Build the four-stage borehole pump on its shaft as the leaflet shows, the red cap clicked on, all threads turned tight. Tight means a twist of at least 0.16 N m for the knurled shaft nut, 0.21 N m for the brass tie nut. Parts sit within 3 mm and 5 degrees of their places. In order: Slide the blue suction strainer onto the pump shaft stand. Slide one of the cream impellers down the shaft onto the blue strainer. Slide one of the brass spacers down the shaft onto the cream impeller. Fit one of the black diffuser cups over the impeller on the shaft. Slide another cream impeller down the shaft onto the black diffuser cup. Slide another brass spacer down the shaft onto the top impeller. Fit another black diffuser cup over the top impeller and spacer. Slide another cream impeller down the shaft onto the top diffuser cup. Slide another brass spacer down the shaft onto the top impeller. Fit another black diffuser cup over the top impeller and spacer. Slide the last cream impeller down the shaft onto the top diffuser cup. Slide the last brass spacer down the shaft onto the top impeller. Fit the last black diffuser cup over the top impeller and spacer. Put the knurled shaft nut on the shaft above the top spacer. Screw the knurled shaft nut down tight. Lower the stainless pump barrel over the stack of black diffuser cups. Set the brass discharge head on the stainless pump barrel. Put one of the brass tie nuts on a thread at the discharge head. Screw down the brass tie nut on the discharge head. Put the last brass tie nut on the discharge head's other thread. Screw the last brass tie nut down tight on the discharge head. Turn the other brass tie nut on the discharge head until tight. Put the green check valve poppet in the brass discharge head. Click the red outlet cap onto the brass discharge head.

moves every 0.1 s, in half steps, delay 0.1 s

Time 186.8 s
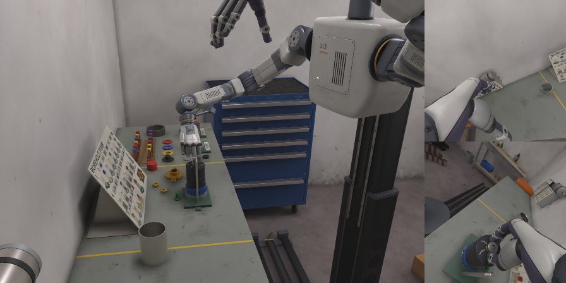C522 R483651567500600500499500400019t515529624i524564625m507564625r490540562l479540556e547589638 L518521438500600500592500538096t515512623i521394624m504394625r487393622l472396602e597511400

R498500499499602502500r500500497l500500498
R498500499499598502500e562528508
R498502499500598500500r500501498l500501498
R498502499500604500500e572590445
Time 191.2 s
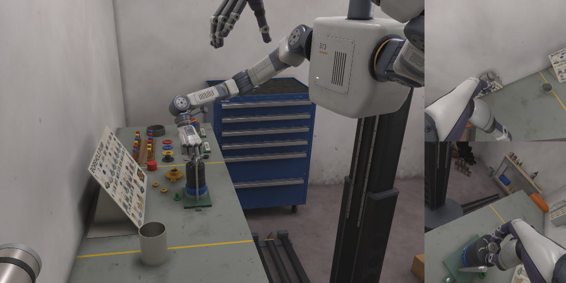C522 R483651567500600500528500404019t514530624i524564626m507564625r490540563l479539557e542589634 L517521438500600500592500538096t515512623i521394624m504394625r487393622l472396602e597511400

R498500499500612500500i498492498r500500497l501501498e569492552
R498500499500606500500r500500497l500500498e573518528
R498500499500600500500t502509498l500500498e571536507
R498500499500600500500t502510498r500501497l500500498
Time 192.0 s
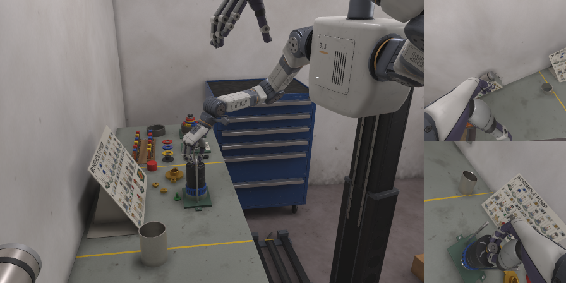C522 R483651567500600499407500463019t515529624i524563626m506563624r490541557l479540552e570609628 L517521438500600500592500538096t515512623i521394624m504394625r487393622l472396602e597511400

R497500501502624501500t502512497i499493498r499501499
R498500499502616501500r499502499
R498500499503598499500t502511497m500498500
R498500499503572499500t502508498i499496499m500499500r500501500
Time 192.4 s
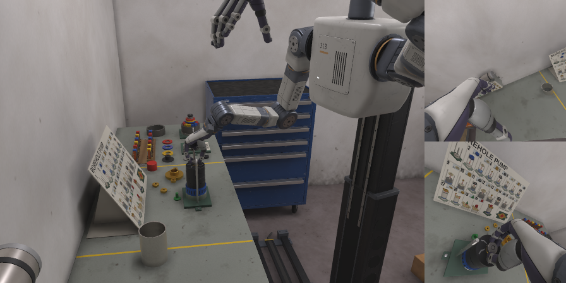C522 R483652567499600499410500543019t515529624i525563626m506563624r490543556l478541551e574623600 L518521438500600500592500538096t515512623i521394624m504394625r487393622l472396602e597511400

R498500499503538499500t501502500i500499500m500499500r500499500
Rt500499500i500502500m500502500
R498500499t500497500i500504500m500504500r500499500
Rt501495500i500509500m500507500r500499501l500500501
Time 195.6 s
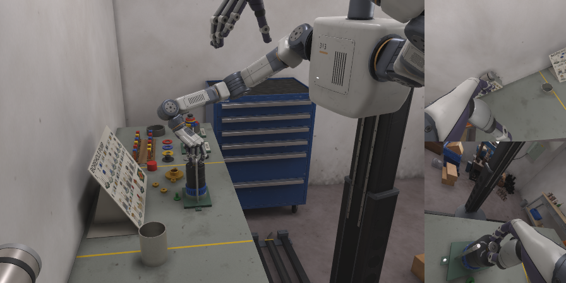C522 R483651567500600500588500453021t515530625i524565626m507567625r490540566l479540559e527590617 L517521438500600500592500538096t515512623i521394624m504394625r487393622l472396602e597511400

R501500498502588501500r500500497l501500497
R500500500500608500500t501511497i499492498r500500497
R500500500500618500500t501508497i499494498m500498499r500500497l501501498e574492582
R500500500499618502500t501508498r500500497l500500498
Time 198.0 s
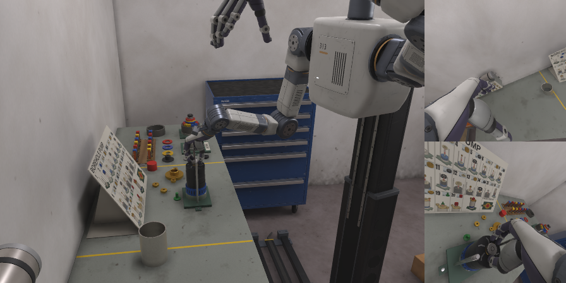C522 R483651567500600500422500563033t512522624i524571626m506569624r490540558l478541553e572624594 L517521438500600500592500538096t515512623i521394624m504394625r487393622l472396602e597511400

Rr500500503l501498505
R501500498500486500500i499500500m500501501r500500502l501498503
R501500498500462500500t500501500r500500502l501499503
R500500500500430500500r500500502
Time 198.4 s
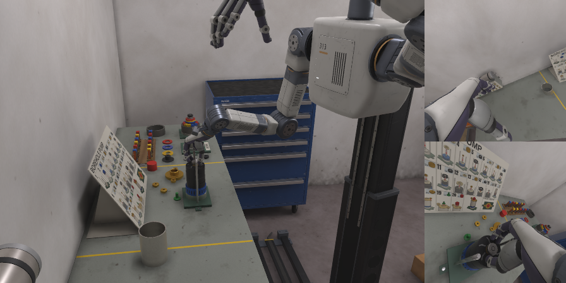C522 R483651567500600500418500558035t515521625i524571626m506571625r490540563l479539558e573623597 L517521438500600500592500538096t515512623i521394624m504394625r487393622l472396602e597511400

R500500500498402499500r500500502e505458625
R502500501498384499500r500500502l500500501
R502500501498380499500
R502500501498392499500
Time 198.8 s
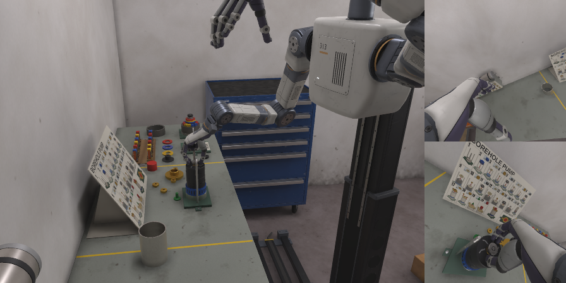C522 R483652567500600501400500493034t515522625i523571626m506571626r490540565l479539559e571612623 L518521438500600500592500538096t515512623i521394624m504394625r487393622l472396602e597511400

R499498502497410501500
R500498500497440501500
R500498500497472501500
hold
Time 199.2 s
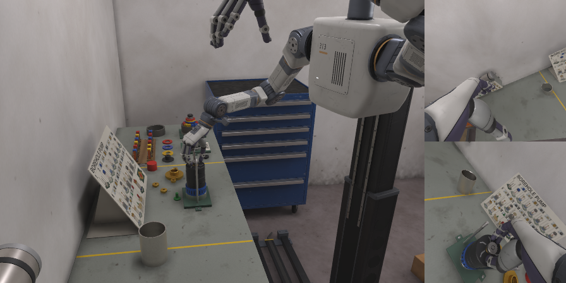C522 R483651567500600500418500442034t515522625i523571626m506571626r490540566l479539560e564599637 L517521438500600500592500538096t515512623i521394624m504394625r487393622l472396602e597511400

hold
hold
hold
hold
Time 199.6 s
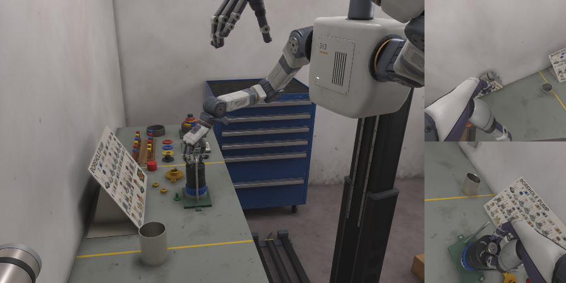C522 R483651567500600500419499441034t515522625i523571626m506571626r490540566l479539560e564599637 L517521438500600500592500538096t515512623i521394624m504394625r487393622l472396602e597511400

R500502500
R500504500t500506500i500494500m500494500
hold
Rt500506500i500494500m500494500
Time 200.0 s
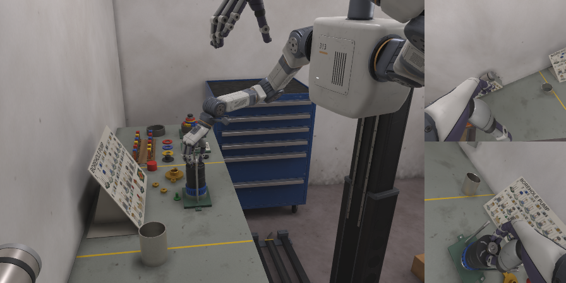C522 R483652567500600500419499441026t515526625i523567626m506567626r490540566l479539560e564600637 L517521438500600500592500538096t515512623i521394624m504394625r487393622l472396602e597511400

Rt500505500i500494500m500494500
Rt500500499i500494500m500494500
Rt500501499i500498499m500499499
Rt501515496i499493498m500494497r500500499l500500499
R502500501t503528490i498488495m500489494r500500497l500500497
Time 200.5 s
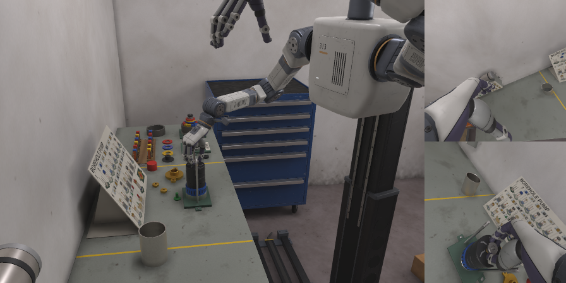C522 R483652567500600499419499441021t515527624i524563626m506563626r490540566l479539560e564600637 L517521438500600500592500538096t515512623i521394624m504394625r487393622l472396602e597511400

Rt504536485i497483493m499484492l501500497
Ri497482493r500500497
Rr500500497l501501497
R498498499500508500500
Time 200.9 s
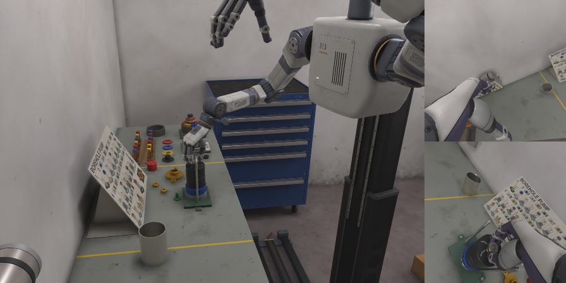C522 R484652567500600499419499441017t514531624i523563625m505561625r490540562l479539557e564600637 L517521438500600500592500538096t515512623i521394624m504394625r487393622l472396602e597511400

R498498499500516500500r500500497l500500498
R498498499500522500500r500501497l500500498
R498498499502524501500
R500498500502524501500
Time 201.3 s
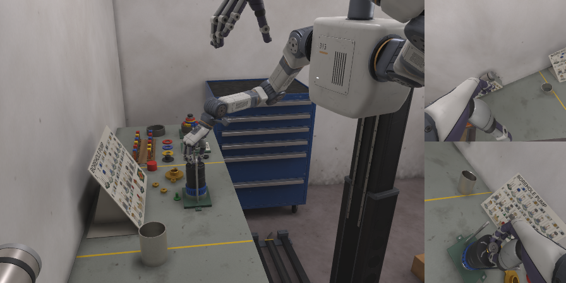C522 R484652567500600499413500451017t513530624i523563625m505561625r491540558l479540553e567603634 L517521438500600500592500538096t515512623i521394624m504394625r487393622l472396602e597511400

R498498499500522500500t508533485r499501498l500501498
R497498501500522500500
R497498501500522500500
Rt510534485r500502499l500501499
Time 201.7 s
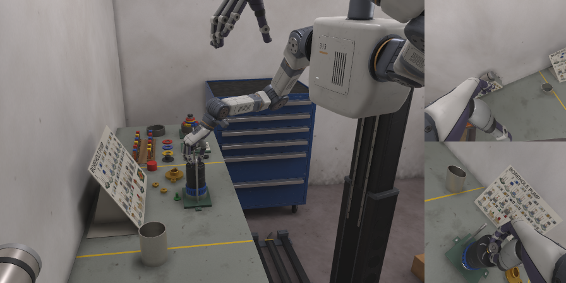C522 R484652567500600500407500464016t511531624i524562625m505561625r490541556l478541551e569608629 L517521438500600500592500538096t515512623i521394624m504394625r487393622l472396602e597511400

R497498501500506500500
hold
Rt512534485
hold
R500498500500504500500
R500498500500510500500t513534485i497483493
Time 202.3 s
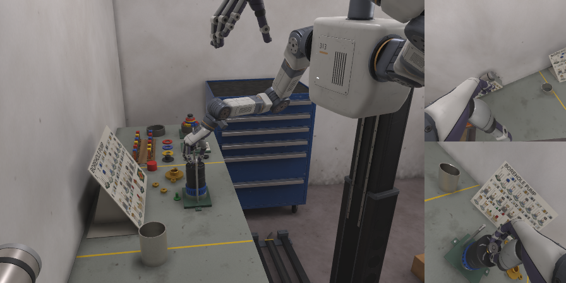C522 R483652567500600499405500469016t510531624i524562625m505561625r490543556l478542551e570608629 L517521438500600500592500538096t515512623i521394624m504394625r487393622l472396602e597511400

R498498499500516500500
R497498501502518501500
R500498500502518501500
R500498500500516500500t515534485
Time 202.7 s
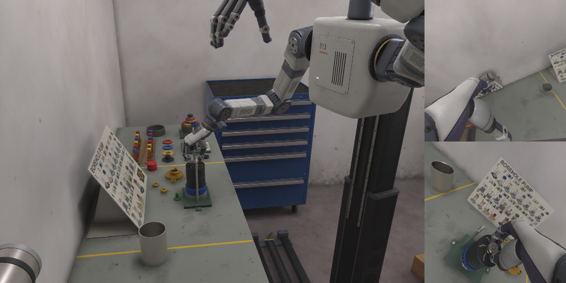C522 R483652567500600500402500478016t510531624i524561625m505562625r490543556l478542551e571611625 L517521438500600500592500538096t515512623i521394624m504394625r487393622l472396602e597511400

R498498499500516500500
R498498499500518500500
R499498497500518500500t516534485i497482493m501488495
R500498496500518500500
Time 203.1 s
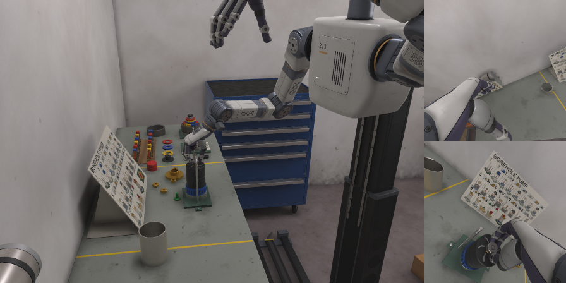C522 R483652568500600500401500489014t510531624i524562625m505558624r490543556l478542551e573614621 L517521439500600500592500538096t515512623i521394624m504394625r487393622l472396602e597511400

R500498496500514500500
Rt517534484i495481492
hold
hold
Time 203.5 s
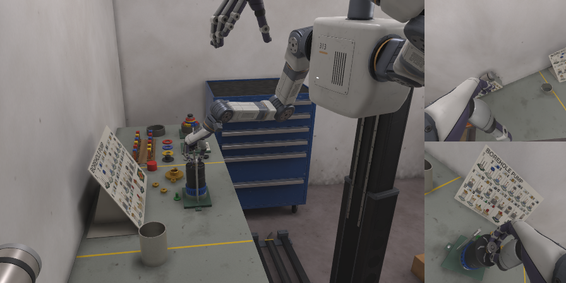C522 R483652568499600500400499496014t510531624i526561625m506559624r490543556l478542551e573615619 L517521439500600500592500538096t515512623i521394624m504394625r487393622l472396602e597511400

Rt510518494i497490496m499494497
Rt500499500i500499500m500499500
Rt500498500i500502500m500502500
Rt501497500i500505500m501504500
Rt503492500i501511500m500511500r500499502l500499501
Rt505491500i499510500m500514500r500497503l501497503
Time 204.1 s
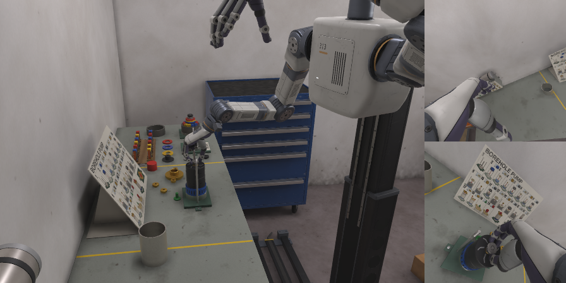C522 R483652567499600500400499496022t509527624i526565625m506563624r490543556l478542551e573615619 L517521438500600500592500538096t515512623i521394624m504394625r487393622l472396602e597511400

Rt506493500i498506500m500510500r500499505l501498505
Rt503498500m500503500r500499503
Rt501501501m500499501r500501505l500500502
Rm500499501r500499505l500501503
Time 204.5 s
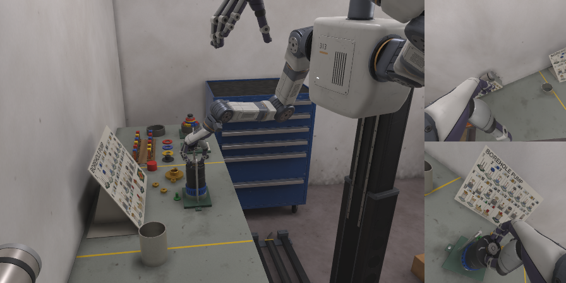C522 R483652567499600500400499496039t515519624i525573625m506574625r490541561l479539555e573615619 L517521438500600500592500538096t515512623i521394624m504394625r487393622l472396602e597511400

Ri499500500
Rt500501500r500500502l500500503
Rr500500501
R500498500t500495500i500506501m500506500
R500478500t500482500i500518501m500518500
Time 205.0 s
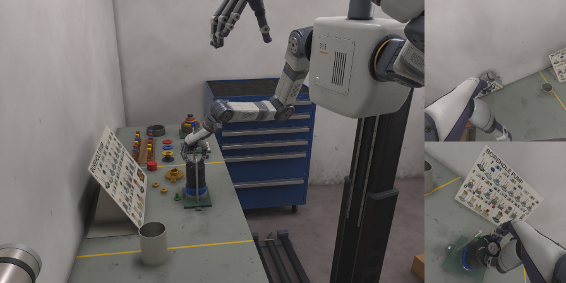C522 R483652567500600500400500496037t515521625i524573625m506573625r490540566l478539559e573615619 L517521438500600500592500538096t515512623i521394624m504394625r487393622l472396602e597511400

R500454500t500472500i500528500m500528500
R497432492500498500500t500475499i500523499m500524500e469490507
R495428481e458492498
R485450453500494500500
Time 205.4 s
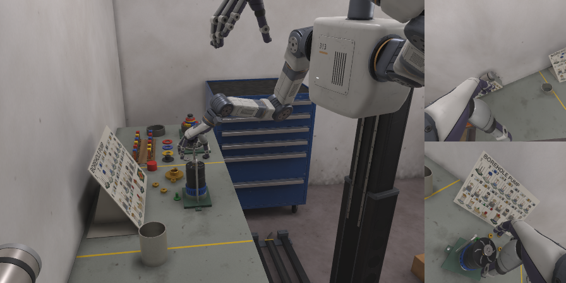C522 R483642566500600500400500496094t515493624i524602625m506602626r490540566l478539559e568614620 L517521438500600500592500538096t515512623i521394624m504394625r487393622l472396602e597511400

R476482427501490498500
R469506403501488498500
R464516392500486500500
R463520385499486502500
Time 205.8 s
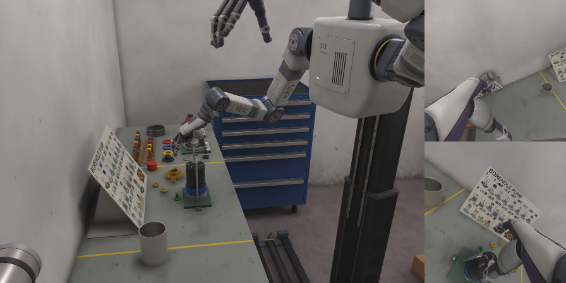C522 R478639551500600500401500489096t515490624i524603625m506604626r490540566l478539559e557617607 L517521438500600500592500538096t515512623i521394624m504394625r487393622l472396602e597511400

R462520387499486502500
R464520388500486500500
R466520389500484500500
R466520389500484500500
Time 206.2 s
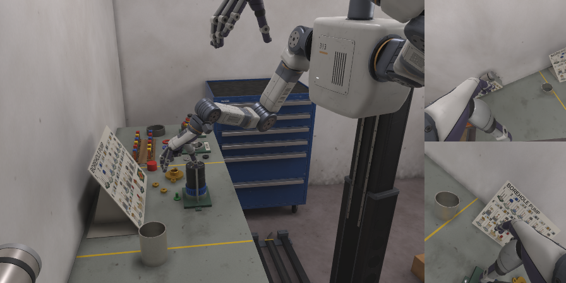C522 R470643528500600501402500479096t515490624i524603625m506604626r490540566l478539559e547617590 L517521438500600500592500538096t515512623i521394624m504394625r487393622l472396602e597511400

R463522385497486501500
R463522385497486501500e451474426
R465526386497484501500e436458441
R464528392499484502500e434450440
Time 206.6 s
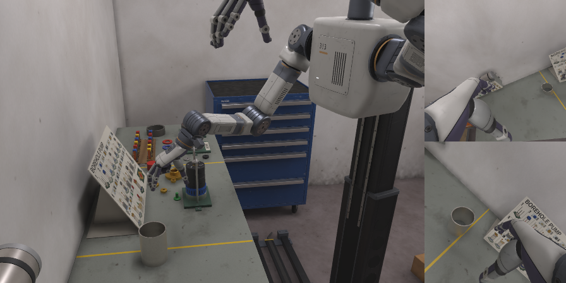C522 R463647505500600500405500469096t515490624i524603625m506604626r490540566l478539559e537612574 L517521438500600500592500538096t515512623i521394624m504394625r487393622l472396602e597511400

R463534396500486500500e451454424
R467542402498486499500
R473548409498484499500
R482548439499488502500
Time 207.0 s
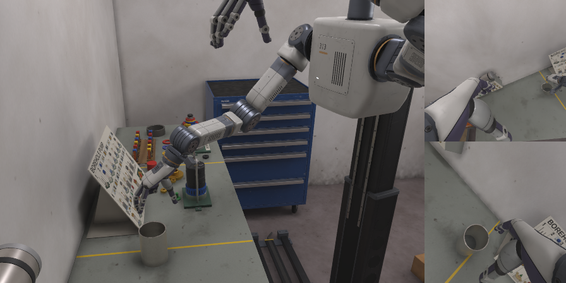C522 R456655484501600500409501459096t515490624i524603625m506604626r490540566l478539559e529603558 L517521438500600500592500538096t515512623i521394624m504394625r487393622l472396602e597511400

R490542468499492502500
R497528492
hold
hold
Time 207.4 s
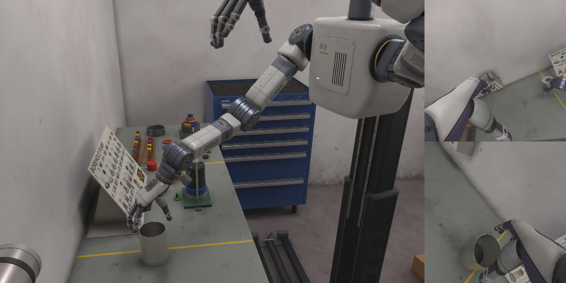C522 R454661477500600501411500454096t515490624i524603625m506604626r490540566l478539559e528600552 L517521438500600500592500538096t515512623i521394624m504394625r487393622l472396602e597511400

hold
hold
hold
hold
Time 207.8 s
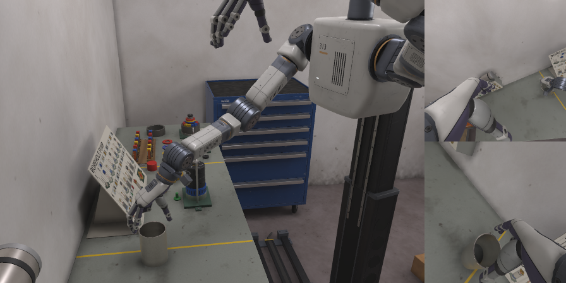C522 R454661478500600500411500454096t515490624i524603625m506604626r490540566l478539559e528600552 L517521438500600500592500538096t515512623i521394624m504394625r487393622l472396602e597511400

hold
R500514500
R501528498t500505501i500495501m500496500
R501534498
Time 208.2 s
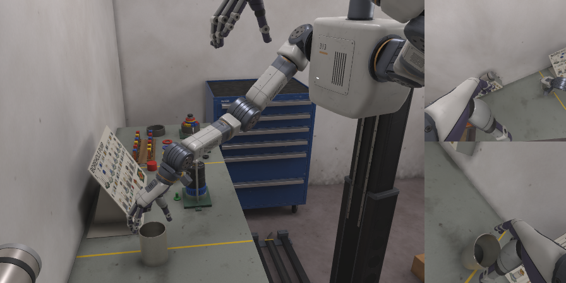C522 R454663478500600500411500454096t515490624i524603625m506604626r490540566l478539559e529600551 L517521438500600500592500538096t515512623i521394624m504394625r487393622l472396602e597511400

R501530498i500496500m500496500
R500520500t500503501i500501500m500500499l501500500
Rt500510501i500498500m500497500r500500498l501500499
Rt500503501i500499500m500499500r499500500l501500500
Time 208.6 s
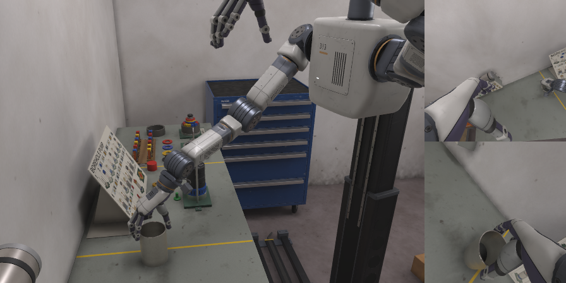C522 R454668477500600500411500454089t515496625i524599626m506600625r490540566l479539559e529599549 L517521438500600500592500538096t515512623i521394624m504394625r487393622l472396602e597511400

Rt500508501i500496500m500495500r500500498l500500499
Rt501516501i499493501m500492500r500500497l500500497
Rt501527500i499488502m500487500
Rt501526500i499487502r500500497
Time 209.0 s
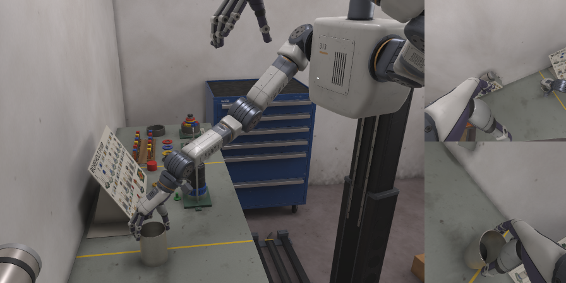C522 R454668477500600500411500454079t515502626i524596626m506596625r490540563l479539557e529599549 L517521438500600500592500538096t515512623i521394624m504394625r487393622l472396602e597511400

Rt501526499i499485501m500487500r500500497l501501498
Rl501501498
Rr500500497l500501498
Ri499487501m500489499l500500498
hold
Ri499488501r500501498l500501498
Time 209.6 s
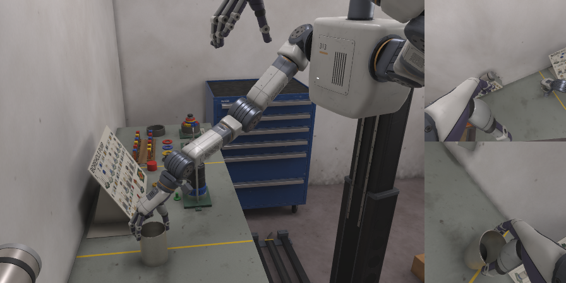C522 R454668477500600500411500454077t515502626i524594626m506594626r490540558l479540553e529599549 L517521438500600500592500538096t515512623i521394624m504394625r487393622l472396602e597511400

R498492499
R498476499500498500500
R500460500t500527499r499501499
R501450503500496500500
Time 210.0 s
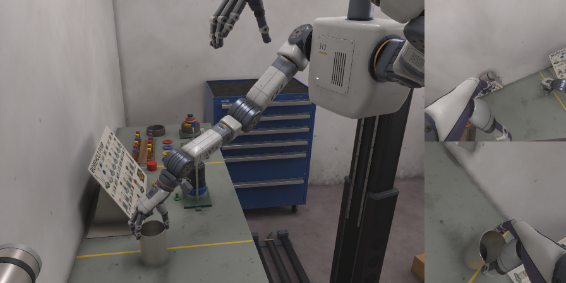C522 R454665477500600500411500453077t515502626i524594626m506594625r490541557l478541551e529600551 L517521438500600500592500538096t515512623i521394624m504394625r487393622l472396602e597511400

R508444518500494500500
R513438538498492499500t501526499i499487501r500502499
R519434560500492500500
R523428574500490500500
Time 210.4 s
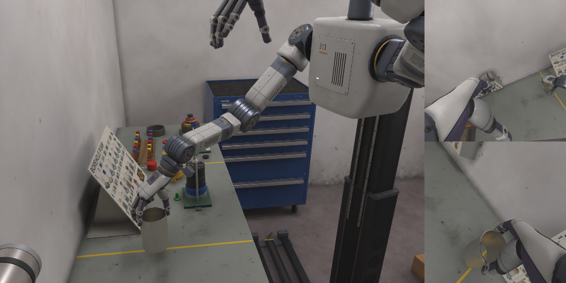C522 R456654484500600500414500449077t515503626i524595626m506595625r490543556l478542551e529604562 L517521438500600500592500538096t515512623i521394624m504394625r487393622l472396602e597511400

R527424582500488500500e499514601
R529424588500486500500e497504602
R529424588500488500500e498498599
R531424588501488498500
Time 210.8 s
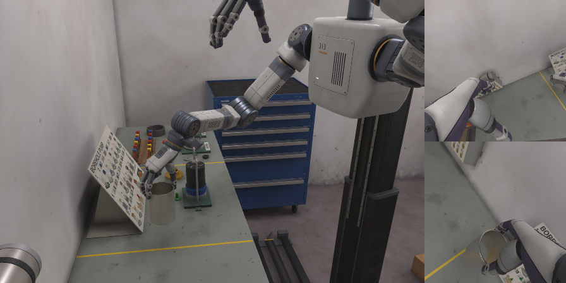C522 R462640501499600500418499442077t515503626i524595626m506595625r490543556l478542551e529606582 L517521438500600500592500538096t515512623i521394624m504394625r487393622l472396602e597511400

R529426588499488497500
R529428588499486497500
R528428589500488500500
R529428592500488500500
